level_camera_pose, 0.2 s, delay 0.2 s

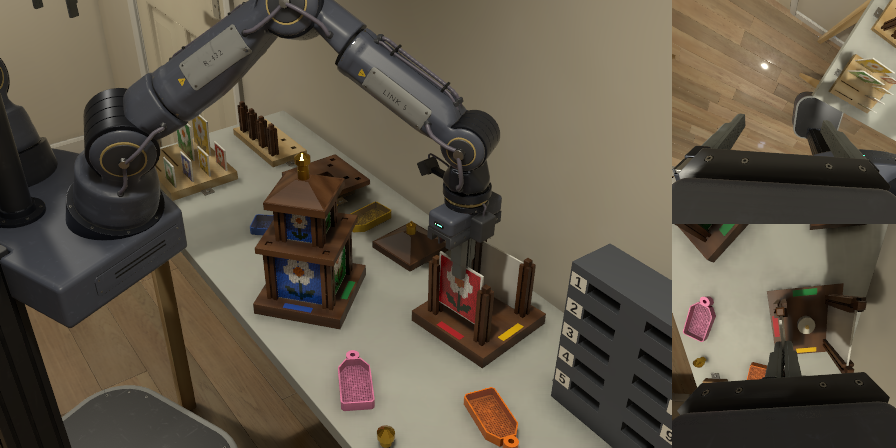R 167 748 982, 0 100 0, 77 0 64, 2. L -635 551 1709, 0 100 0, 82 0 -57, 110. Base. Camera 885, -2 56 83, 100 4 0
R542687496500600500577500564002 L341638677500600500582500443110 B500500500

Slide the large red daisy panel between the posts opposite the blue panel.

R542693495500600500577500564000
